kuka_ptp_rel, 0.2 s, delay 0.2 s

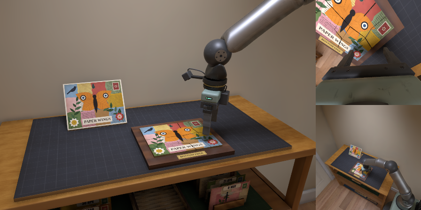R joints 8 32 -5 98 4 50 26, 561 -110 67, 0 0 -100, -65 -76 -1, 90. Torso joints 471. Base. Camera 942 545 449, -28 -87 -40, -95 30 1

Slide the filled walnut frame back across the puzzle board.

PTP_REL {A1 3.37, A2 -1.37, A3 3.08, A4 2.88, A5 -1.49, A6 -1.13, A7 -12.96}
